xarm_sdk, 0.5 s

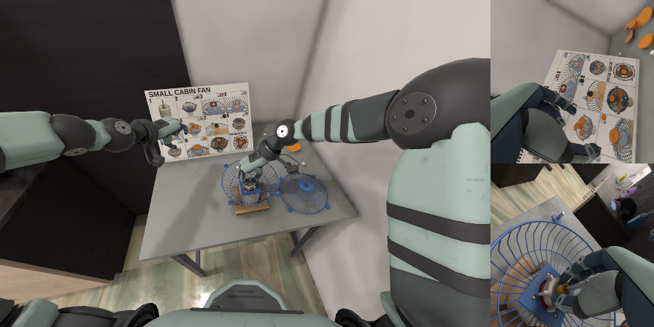R 446 -8 119, -2 0 -100, -15 99 0, 15, tips 13 25 105, 20 52 105, 5 53 105, -8 36 48. L 541 225 212, 41 1 -91, -79 50 -35, 31, tips 13 -9 104, 13 -69 105, 5 -37 62, -8 -34 56. Base. Camera 132 3 560, 66 1 -75, 2 -100 0
right.set_servo_cartesian([446.4, -7.7, 119.5, -180.0, -1.0, -171.4])
right.set_gripper_position(156)
right.move_thumb(12.8, 25.4, 105.0)
right.move_index(20.2, 52.1, 105.4)
right.move_middle(5.1, 53.5, 105.5)
right.move_ring(-8.3, 35.8, 47.6)
left.set_servo_cartesian([541.5, 225.2, 211.7, -159.1, 12.6, -117.8])
left.set_gripper_position(324)
left.move_thumb(12.6, -9.4, 103.9)
left.move_index(12.9, -68.5, 105.0)
left.move_middle(5.4, -36.9, 62.1)
left.move_ring(-8.3, -33.5, 55.6)
base.move(0.0, 0.0, 0.0)

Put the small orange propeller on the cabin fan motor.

right.set_servo_cartesian([447.0, -7.6, 164.7, -180.0, -0.9, -171.4])
right.set_gripper_position(257)
right.move_thumb(12.8, 20.4, 105.0)
right.move_index(20.2, 57.1, 105.4)
right.move_middle(5.1, 58.8, 105.0)
right.move_ring(-8.3, 33.7, 55.4)
left.set_servo_cartesian([541.6, 225.3, 211.6, -159.1, 12.6, -117.8])
left.set_gripper_position(327)
left.move_thumb(11.8, -8.8, 104.0)
left.move_middle(5.4, -37.0, 61.9)
left.move_ring(-8.3, -33.5, 55.7)
